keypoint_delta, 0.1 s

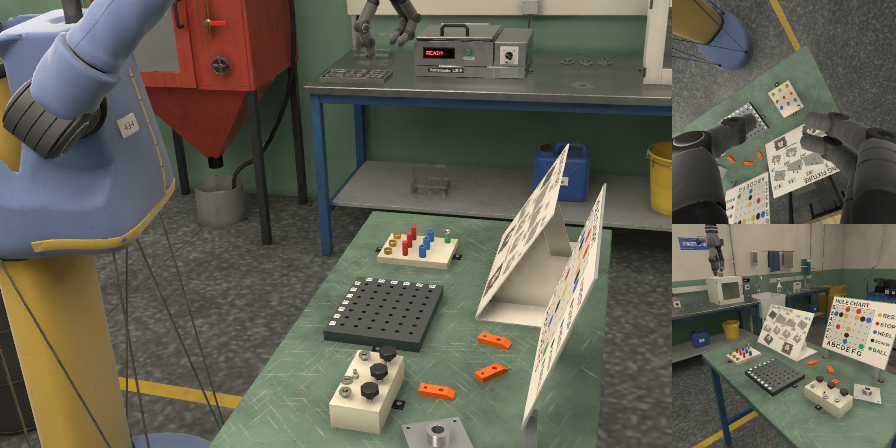R 93 426 1909, -1 100 0, 81 1 59, 57, tips 0 -48 175, 15 32 160, -15 32 160. Base. Camera 945, -3 42 91, 100 6 0

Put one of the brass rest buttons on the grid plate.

R498551501520500511486499487t500512484i500489500m500489500 B500500500
